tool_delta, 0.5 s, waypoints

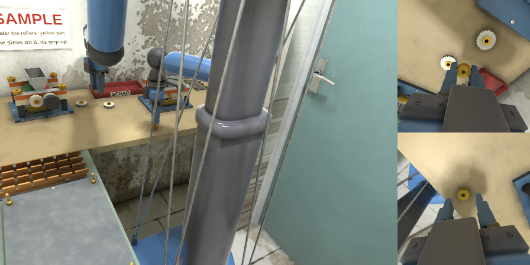R -100 522 951, 1 100 0, -14 0 99, 46. L -353 496 1088, 0 100 0, -81 0 59, 26. Base. Camera 572, 6 51 86, 99 -12 0

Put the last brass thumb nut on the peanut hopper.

R502499535500501500500 L500499499500500500474 B500500500
